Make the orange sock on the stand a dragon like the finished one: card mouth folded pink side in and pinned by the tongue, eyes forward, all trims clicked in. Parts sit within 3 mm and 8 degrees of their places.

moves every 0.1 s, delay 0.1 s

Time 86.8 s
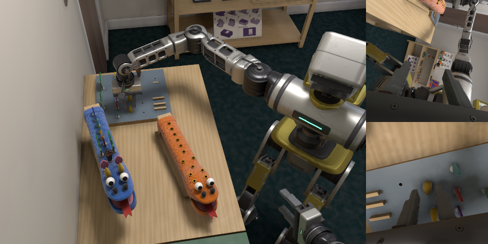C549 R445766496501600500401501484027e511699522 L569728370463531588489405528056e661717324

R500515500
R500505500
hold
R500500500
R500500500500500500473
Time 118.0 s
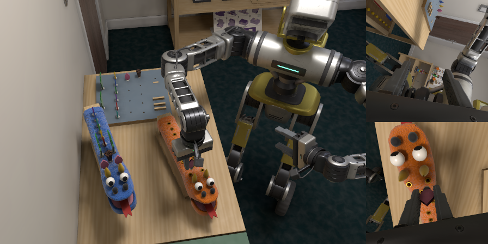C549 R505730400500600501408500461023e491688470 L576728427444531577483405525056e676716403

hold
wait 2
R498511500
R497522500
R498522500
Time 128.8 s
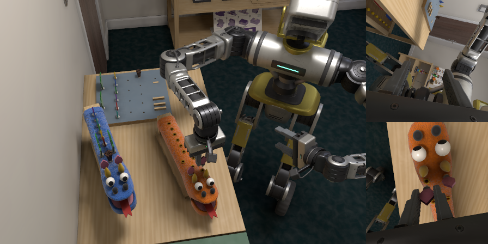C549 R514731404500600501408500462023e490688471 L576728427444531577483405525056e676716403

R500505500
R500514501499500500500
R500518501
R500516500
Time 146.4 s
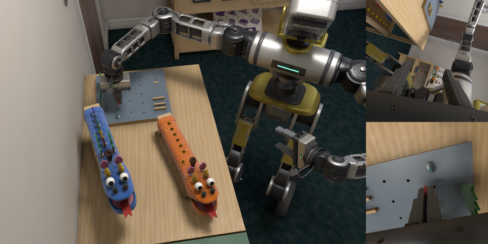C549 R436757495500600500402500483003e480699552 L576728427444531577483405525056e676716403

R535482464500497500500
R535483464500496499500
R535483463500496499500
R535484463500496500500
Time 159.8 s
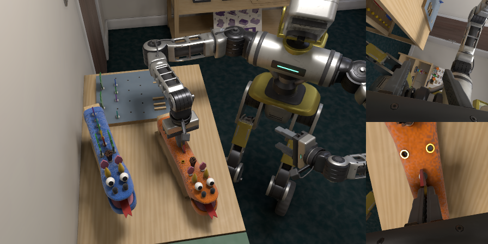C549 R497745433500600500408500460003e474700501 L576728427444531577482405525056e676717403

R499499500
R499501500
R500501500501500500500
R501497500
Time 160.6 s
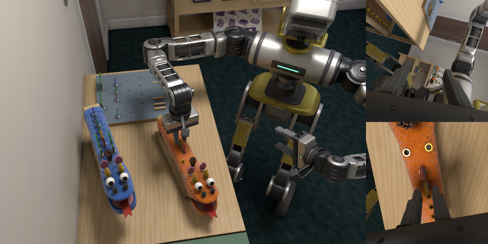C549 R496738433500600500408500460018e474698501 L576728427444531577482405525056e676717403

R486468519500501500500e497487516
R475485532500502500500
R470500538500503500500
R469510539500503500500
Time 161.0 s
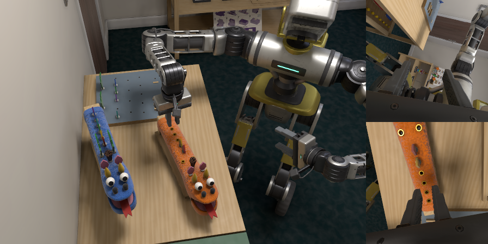C549 R488727443500600499407500462018e473693508 L576728427444531577483405525056e676716403

R469515538501503500500
R470515538501503500500
R470515539500503500500
R469515539500503500500
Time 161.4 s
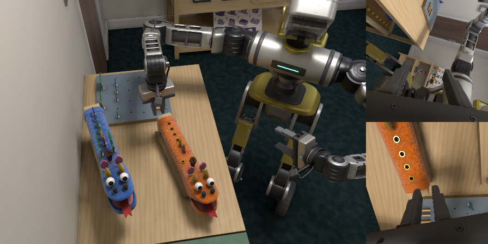C549 R475733460500600500406500467018e472697528 L576728427444530577483405525056e676716403

R469514538500503500500
R469514538500503501500
R469515539501504501500
R469515539501504500500
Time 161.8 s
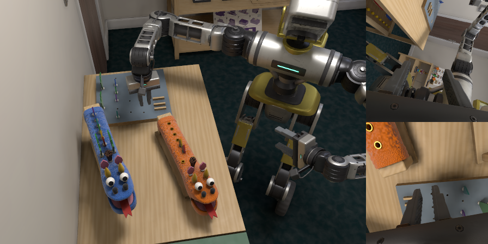C549 R462739478500600500404500471018e477698545 L576728427444530577483405525056e676716403

R469515538500503500500
R469514538500503500500
R470514539500503500500e510501520
R470514538500503500500e509502516
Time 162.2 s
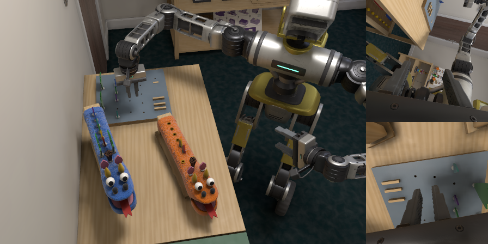C549 R448746495500600500403500476018e482698557 L576728427444531577483405525056e676716403

R469514538500503500500e508502513
R469515538500503501500
R470514538500503501500
R472513535500503500500
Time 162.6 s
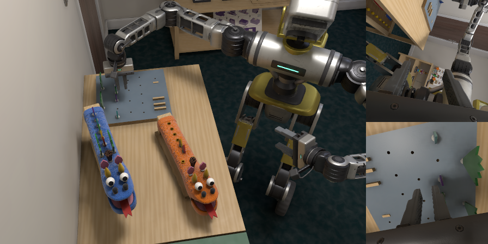C549 R435752512500600500402500480018e486698563 L576728427444531577483405525056e676717403

R477511529
R483508521
R491504511501501501500
hold
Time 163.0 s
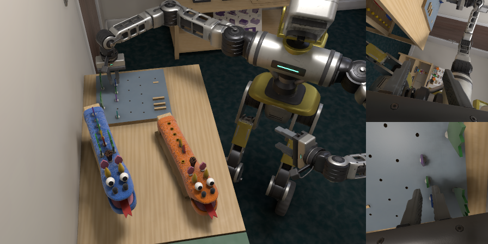C549 R426756524500600500401500483018e487698564 L576728427444531577483405525056e676717403

hold
R500515500
R501530500
R501533500
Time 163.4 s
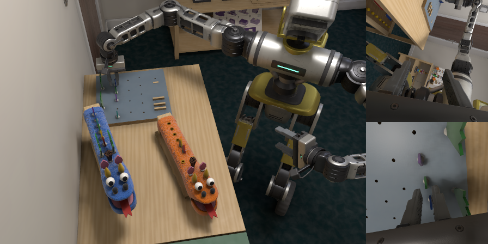C549 R426761524500600500401500483018e487698563 L576728427444531577483405525056e676717403

R500527500
R500515501
R500505500
hold
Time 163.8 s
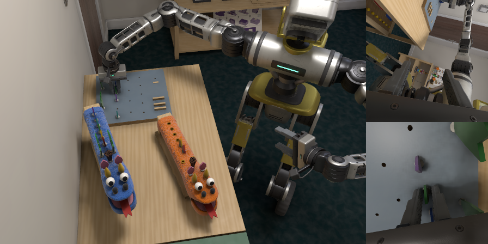C549 R426771525500600500401500483018e486698562 L576728427444531577482405525056e676717403

hold
R500500500499500500482
hold
hold
hold
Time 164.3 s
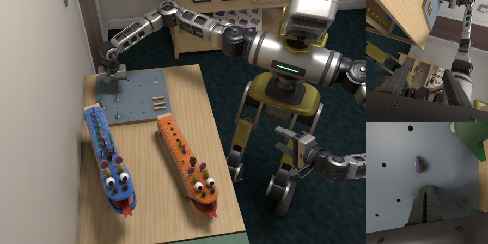C549 R426771524500600500401500483003e486698562 L576728427444531577483405525056e676717403

R500498500
R500491500
R501483499e501503504
R505474494
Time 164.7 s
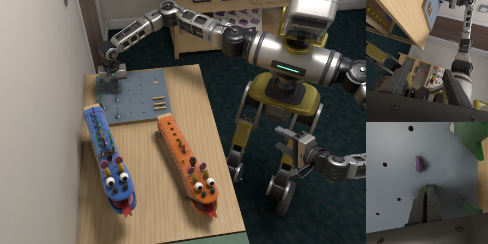C549 R426769524500600500401500483003e486698562 L576728427444531577482405525056e676717403

R511468487
R519469477501499499500
R526474468501497499500
R530478463500497500500
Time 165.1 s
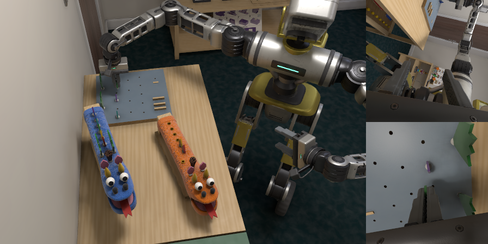C549 R431756519500600500401500483003e487698564 L576728427444531577483405525056e676717403

R530479463500497500500
R530479463500497499500
R530479463500496499500
R530479463500496500500
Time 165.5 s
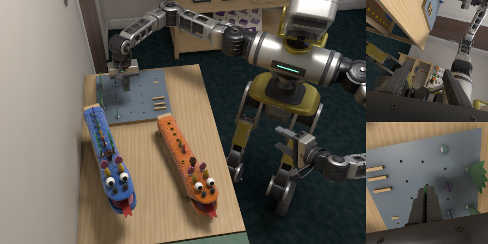C549 R444747502500600500402500478003e485698561 L576728427444531577483405525056e676717403

R530480463500497500500
R531483462500497499500
R532487461499496499500
R532492460499496500500
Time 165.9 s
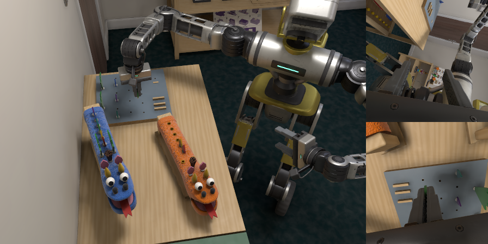C549 R457738485500600500404500473003e480698552 L576728427444531577483405525056e676717403

R532495460500496500500e489499466
R533499460500497500500e489497463 Le501498500
R533501460500497500500e491498460
R532500459500497500500e493499459
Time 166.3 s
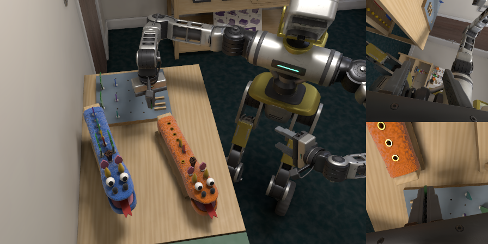C549 R471736467500600500405500468003e474698537 L576728427444531577482405525056e676716403

R532501459500497499500e496497457
R532501461499497499500
R530501463499497500500
R525500470
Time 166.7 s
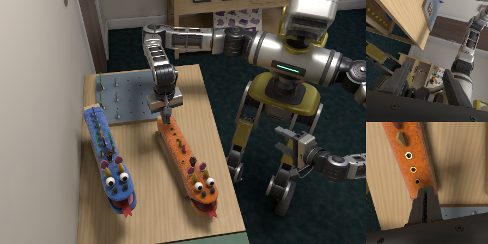C549 R485736449500600500407500463003e472697519 L576728427444531577482405525056e676716403

R518501478500499500500
R509500488
R503500496
hold
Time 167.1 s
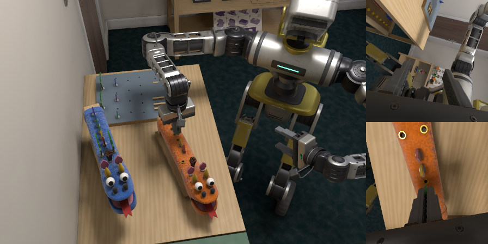C549 R493736439500600500408500461003e473697507 L576728427444531577483405525056e676716403

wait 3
R499500501
hold
hold
R500501501
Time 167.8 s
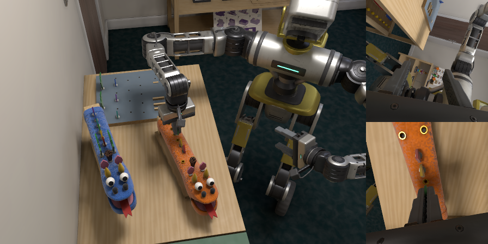C549 R493736439500600500408500461003e473697507 L576728427444531577482405525056e676716403

hold
R500500500
R501505500
R502516500
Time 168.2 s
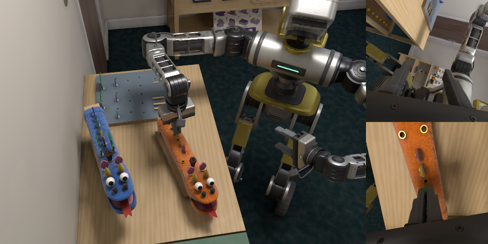C549 R493736440500600500408500461003e473697507 L576728427444531577482405525056e676716403

R502521500
R501518500
R500516500
R500518500
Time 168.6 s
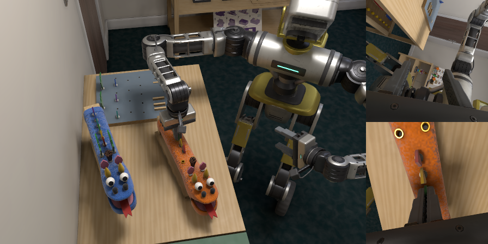C549 R494744440500600500408500461003e473699508 L576728427444531577482405525056e676716403

R500515500
R500515500
R500510501
R500502501
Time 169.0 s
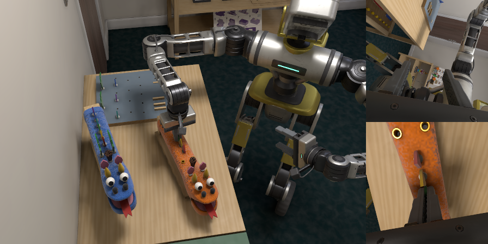C549 R494746439499600500408499461003e473700508 L576728428444531577483405525056e676716403

R500498501
hold
R500497500
hold
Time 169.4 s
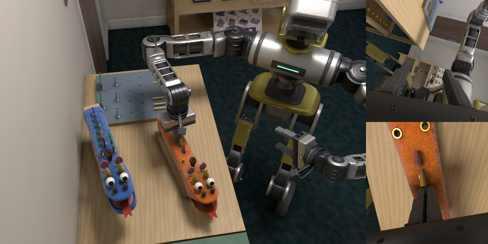C549 R494746439500600500408500461003e473700508 L576728427444530577482405525056e676716403

hold
R500499500501500500515
R500500500
hold
R500498500
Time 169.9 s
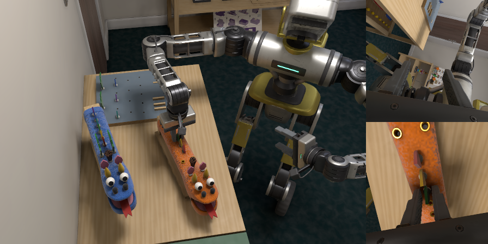C549 R494745439500600500408500461018e473700508 L576727427444531577483405525056e676716403

R500487501
R500475501
R498464502
R494459505
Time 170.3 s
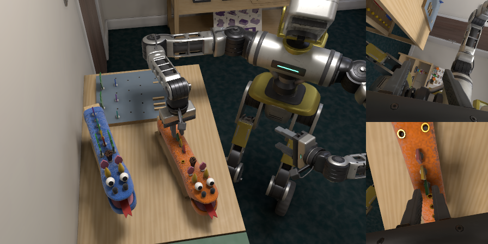C549 R494738440500600501408500461018e473698507 L576728427444531577483405525056e676716403

R481472514500501500500
R468491524500503500500e496497531
R462508529500504500500e497501537
R462517530500504500500
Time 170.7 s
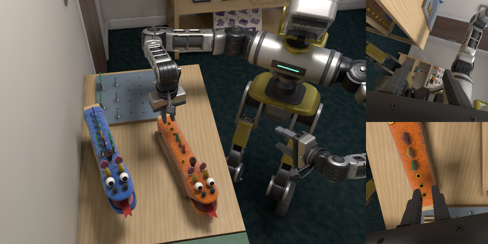C549 R484728447500600500407500464018e472695513 L576727427444531577483405525056e676716403

R463520529500504500500
R463520529500504500500
R462521529500505500500
R462521529500505500500
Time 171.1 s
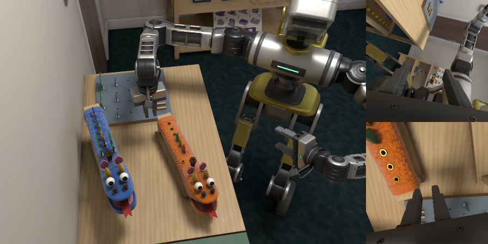C549 R468737461500600500405500470018e473698529 L576728427444531577483405525056e676716403

R463520529500505500500
R463520529500505501500
R463520528500504501500
R463520528500504500500
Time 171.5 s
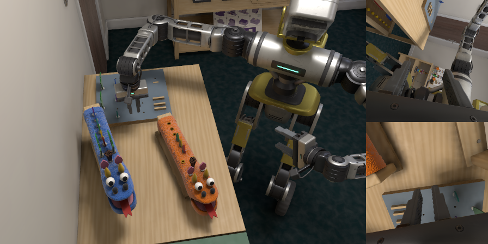C549 R451746474500600500403500477018e475699540 L576728427444531577483405525056e676716403

R463520528500504500500
R465519527500504500500
R472515522
R480511515500502501500
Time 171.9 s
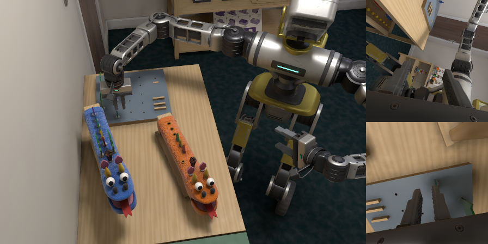C549 R436755486501600500401501483018e477700545 L576728427444531577482405525056e676716403

R490506507500501501500
R497502503
hold
hold
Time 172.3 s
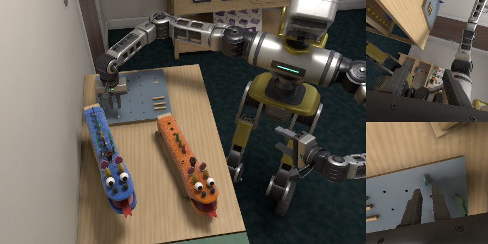C549 R432757489500600500401500484018e477700546 L576728427444531577482405525056e676716403

hold
hold
R500499499
R501499498
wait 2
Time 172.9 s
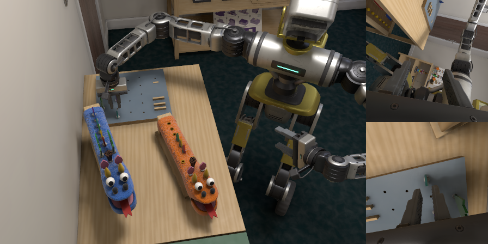C549 R432757489500600500401500484018e477700545 L576728427444531577483405525056e676716403

hold
R500515500500493500500
R500529500500487500500
R500532500500491500500
R500527500
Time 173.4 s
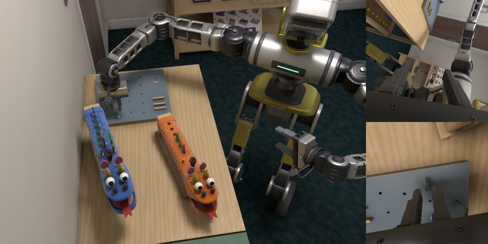C549 R432763489500600500403500474018e477701545 L576728427444531577483405525056e676716403

R501516501
hold
R500500500
hold
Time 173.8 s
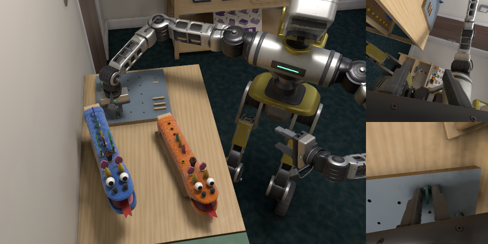C549 R432771489500600500404500472018e476702544 L576728427444531577483405525056e676716403

R500500500500500500482
R500500500
hold
hold
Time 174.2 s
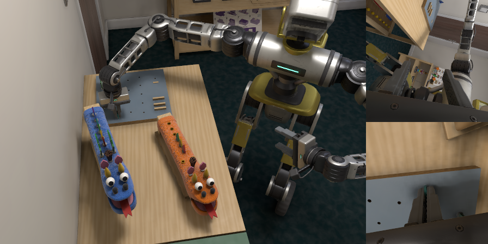C549 R432771489500600500404500472003e476702544 L576728427444531577483405525056e676716403

R500499500
R500492500
R501483498
R510477493500499500500
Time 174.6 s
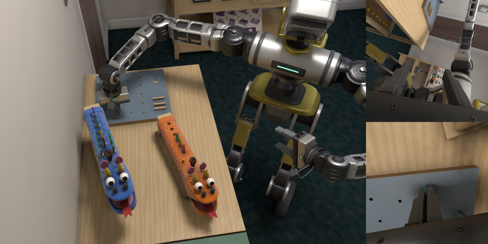C549 R432768489500600500404500472003e476702545 L576728427444531577482405525056e676716403

R520475486
R529475480500499500500
R535477476500498499500
R537478474500498499500
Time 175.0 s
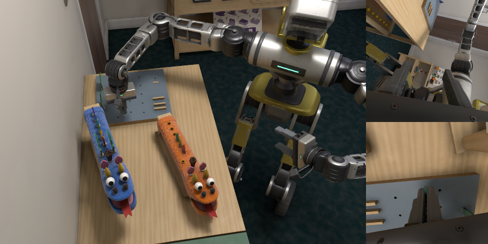C549 R442757482500600500404500470003e477700545 L576728427444531577483405525056e676716403

R537478474500498500500e496497489
R537479474500497500500e495496486
R537479474e494497482
R537479474500498499500e495497479 Le501500500
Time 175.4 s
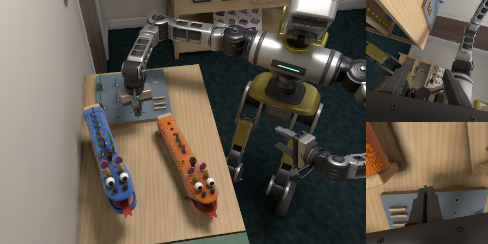C549 R458748470500600500406500467003e475699541 L576728427444531577483405525056e676716403

R537479474500497499500
R538482474500497500500
R539485473500498500500
R538489473500498500500
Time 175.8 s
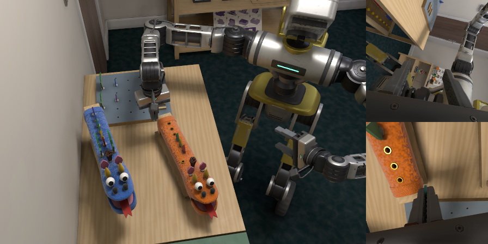C549 R475739458500600500407500463003e473698531 L576728427444531577482405525056e676716403

R537494474
R530498479500499499500
R522500485500499499500
R512500492
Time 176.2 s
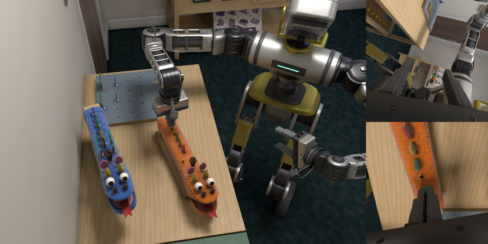C549 R489737448500600500408500462003e472698517 L576728427444531577482405525056e676716403

hold
hold
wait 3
R499501500
hold
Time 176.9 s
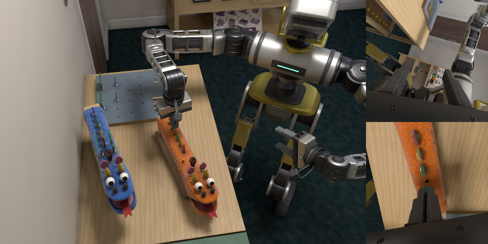C549 R491737446501600500408501461003e472698514 L576728427444531577483405525056e676716403

hold
hold
R500510500500500501500
R501519500e500502503 Le500501500
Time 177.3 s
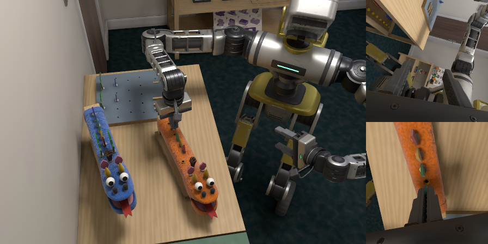C549 R491737446500600500408500461003e472698514 L576728427444531577483405525056e676716403

R501519500
R500515500
R500517500
R499520501
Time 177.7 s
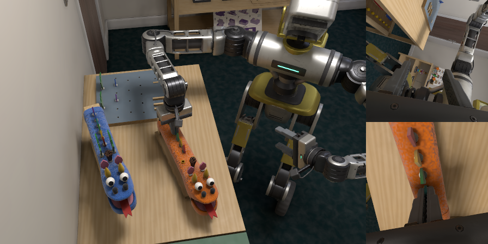C549 R491745446500600500408500461003e472699515 L576728427444531577483405525056e676716403

R499515502
R499514502
R499507502
R499500502
